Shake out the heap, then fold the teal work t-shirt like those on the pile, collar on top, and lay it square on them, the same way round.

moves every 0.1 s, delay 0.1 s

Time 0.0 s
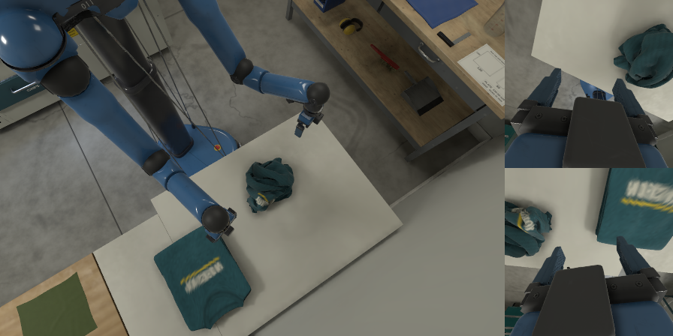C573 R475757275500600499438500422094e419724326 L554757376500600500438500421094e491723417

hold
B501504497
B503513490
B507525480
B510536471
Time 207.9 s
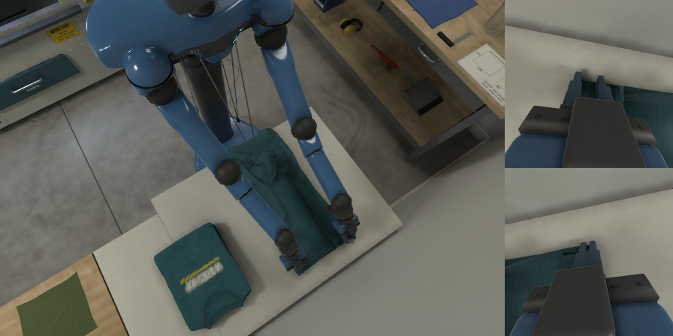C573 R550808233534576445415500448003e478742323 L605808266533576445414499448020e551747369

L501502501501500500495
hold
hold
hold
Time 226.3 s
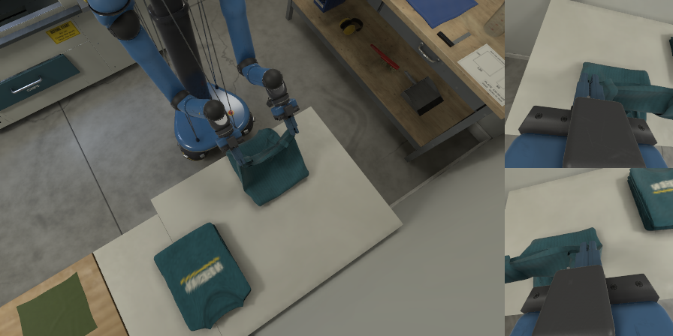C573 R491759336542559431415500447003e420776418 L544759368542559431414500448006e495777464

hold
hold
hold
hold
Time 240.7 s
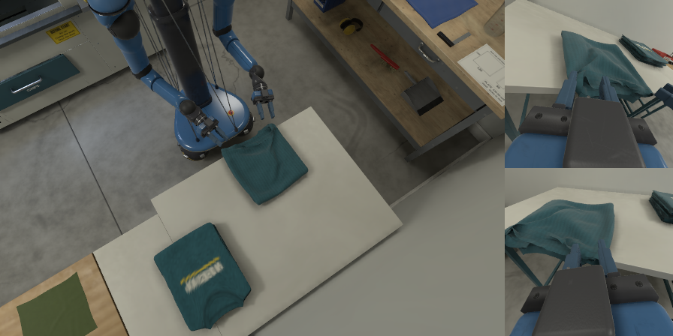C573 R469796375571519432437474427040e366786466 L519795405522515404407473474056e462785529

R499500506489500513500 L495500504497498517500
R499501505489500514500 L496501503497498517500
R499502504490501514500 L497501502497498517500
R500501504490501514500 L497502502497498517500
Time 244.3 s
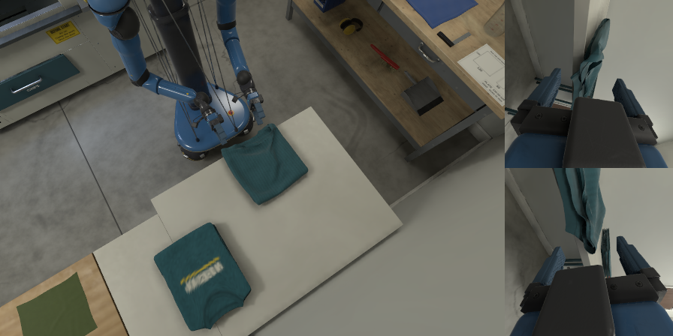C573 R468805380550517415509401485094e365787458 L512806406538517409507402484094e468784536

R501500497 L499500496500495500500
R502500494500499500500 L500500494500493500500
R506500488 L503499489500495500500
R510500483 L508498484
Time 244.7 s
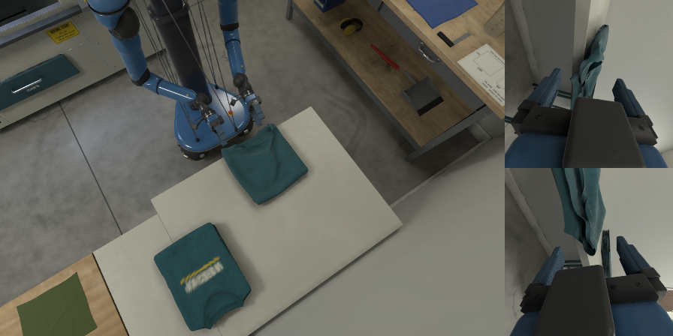C573 R470805377551517416509401486094e367787458 L512805403545517412508401485094e472785533

R512500481 L512500482500499500500
R512500481 L513500481
R510500484 L511500484
R508499488 L508499489
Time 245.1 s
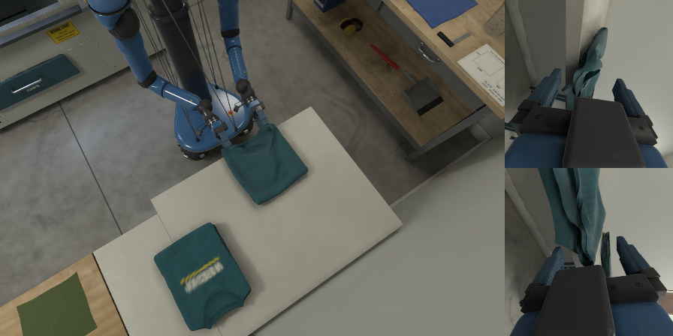C573 R474806370551517416509401486094e373789457 L517805396545517413508401485094e472787526

R504499493 L504499495
L501499498
hold
hold
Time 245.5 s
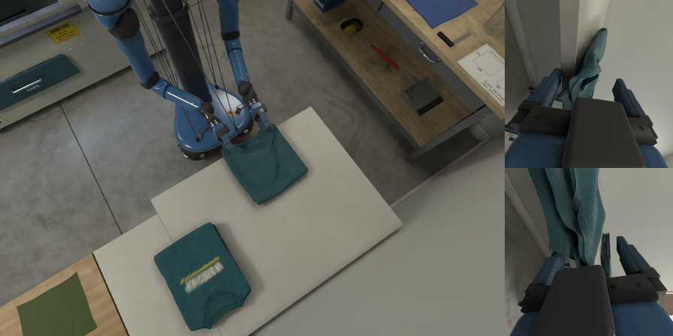C573 R476805367551517416509401486094e376789455 L519805394545517413508401485094e473788522

R500498500 L500498500
R501496500 L500496500
R501493500 L500493500
R500490500 L500491500
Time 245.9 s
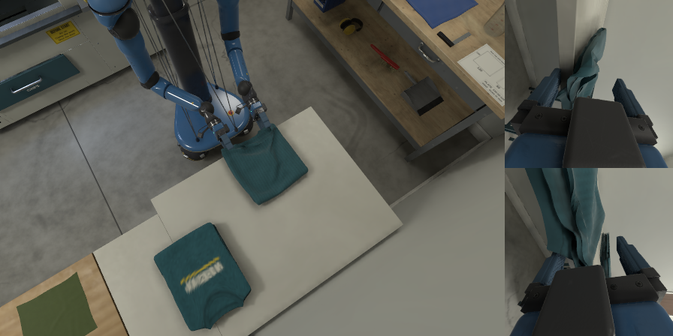C573 R476804367551517416509401486094e376789455 L519804394545517413508402484094e473788522

R500490500 L500490500
R500491500 L500490500
R500490500 L500490500
R500490499 L500491499
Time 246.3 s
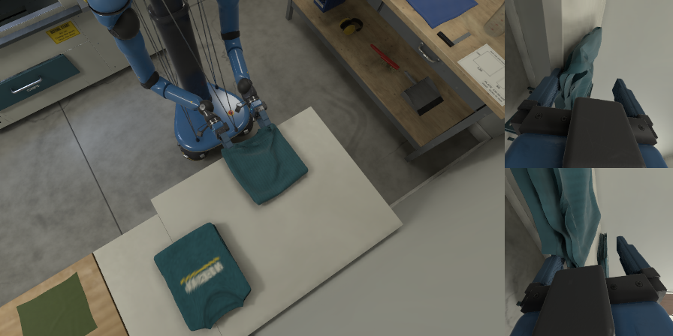C573 R476799367551517416509401486094e376789455 L519799394545517413508402484094e473788523

R501491498 L501492498
R502493497 L502493497
R503496495 L504496495
R504498493 L505498493
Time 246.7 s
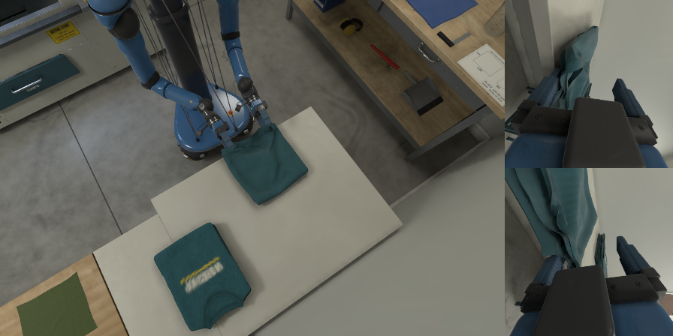C573 R477797366551517416509401486094e377789455 L519797393545517413508402485094e473788522

R504500493 L505500492
R504501494 L505500492
R504500495 L504500494
R503499496 L502500495
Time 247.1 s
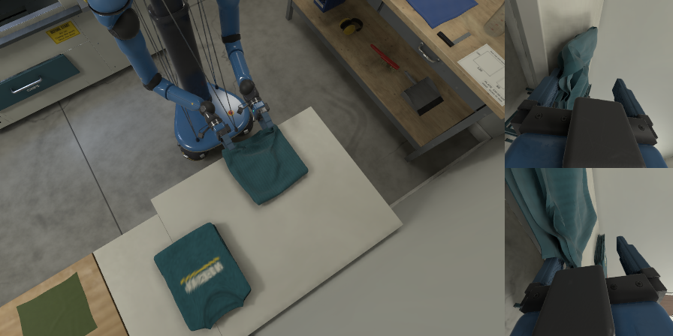C573 R479797363551517416509401486094e380789453 L522797389545517413508402485094e474789517

R501500498 L501500497
hold
hold
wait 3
R501500498501500500500 L502500498501500501500
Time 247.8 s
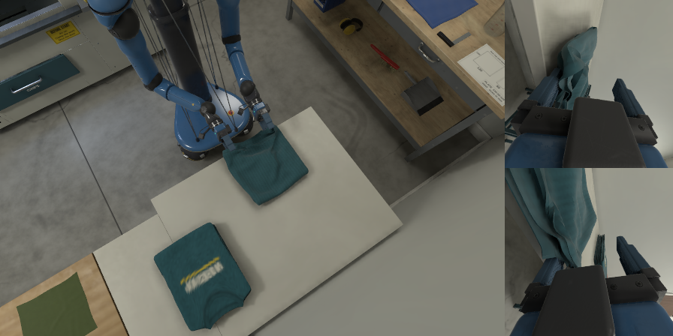C573 R479797362551517416509401486094e381789453 L522797388545517413508402485094e474789517

R502500497503500501500 L503500495502500502500
R502500496504500502500 L505500492504500502500
R502499496504500503500 L506500491507499503500
R502500496504500503500 L505501493509499505500
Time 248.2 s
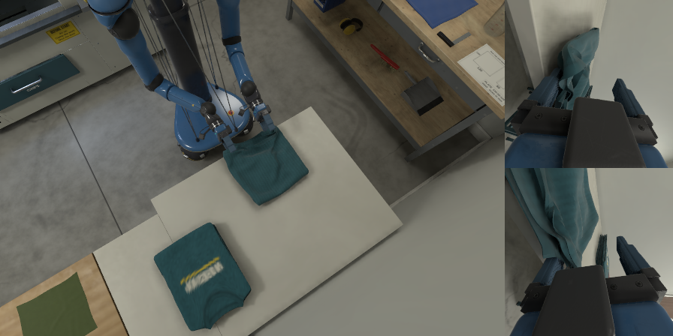C573 R480797361551522416511402481094e383790452 L524797386545523414510403480094e475789512

R502500497505499503500 L503501494509499505500
R502500498505500503500 L503501495509499505500
R502500498504500502500 L502501495510499505500
R502501498504500502500 L502502496510499505500
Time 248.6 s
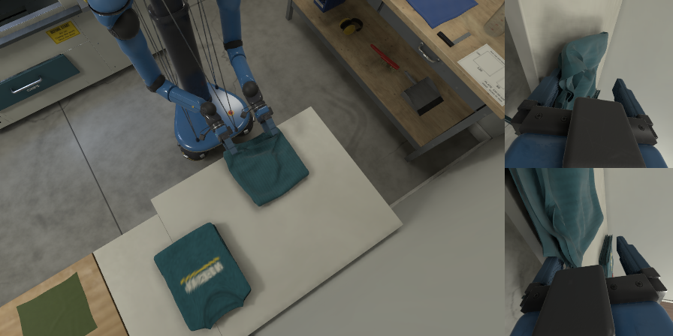C573 R481797360550530418515405475094e385790450 L525797383544538419518408466094e477790505

R501501498505500503500 L502502496509499505500
R501500498504500503500 L502502497508499505500
R501500499503500502500 L501501498506500503500
L501500499503500501500
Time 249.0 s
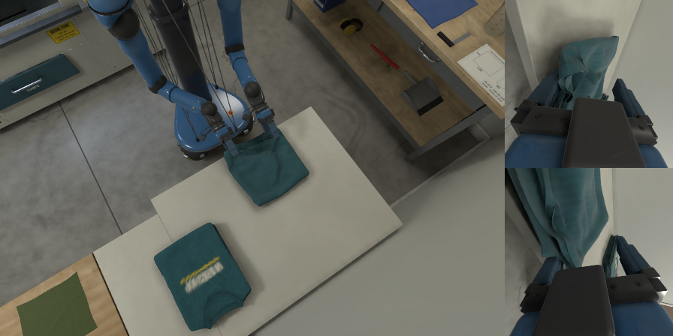C573 R481797359548536420519407469094e387790449 L526798382542551425525414456094e479789500

R500500500
hold
hold
hold
L500501499501500501500
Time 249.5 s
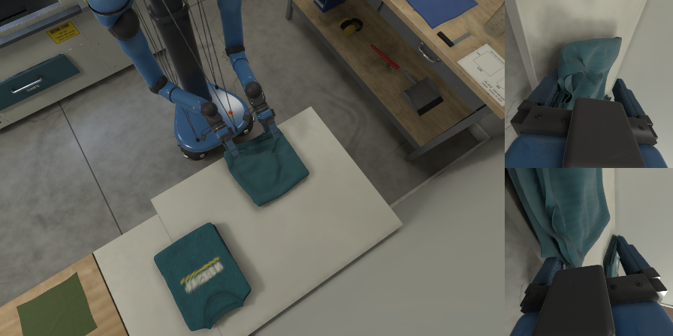C573 R481797359548538421519407468094e387789449 L526798381541553426525415454094e479789498

L501501499504500503500
L501502498506500504500
L502503497508500504500
L502503497509500505500
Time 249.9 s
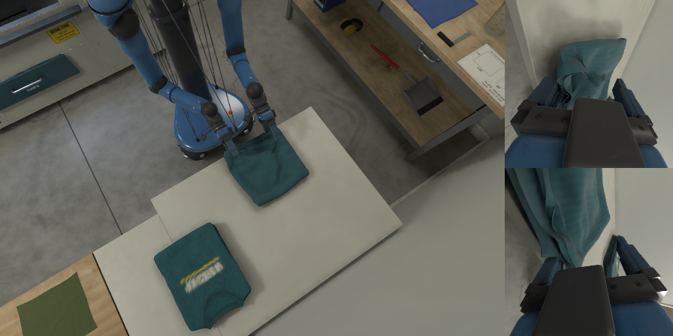C573 R481797359548538421519407468094e387789449 L527799381538561431530421447094e481789493

L502502498508500505500
L501502498506500503500
L501501499505500502500
L500500500
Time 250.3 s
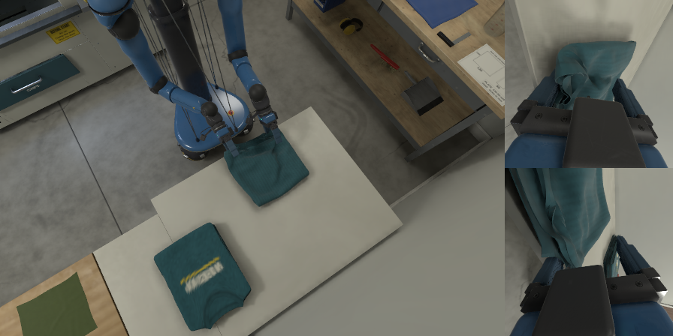C573 R481797359548538421520407468094e387789449 L527800380535570438534429439094e483787487

hold
L500500500
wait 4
R500500500500500500460 L500500500500500501460
R500500500500500500460 L500500500500500501460
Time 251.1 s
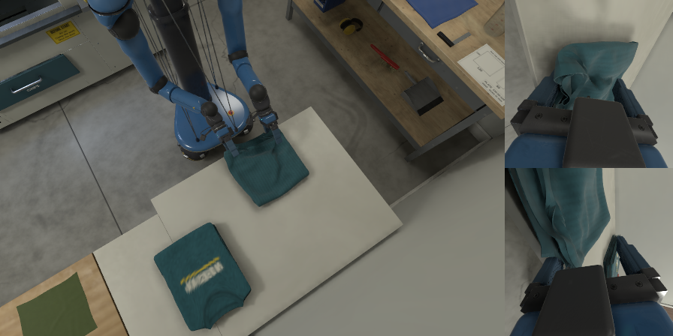C573 R481797359548538421519407468094e387789449 L527800380535570438534429438094e483787487

R500500500500500500460 L500499500500500500460
hold
R500499500500500500460 L500500500500500500460
R500499500500500500460 L500500500500500500460
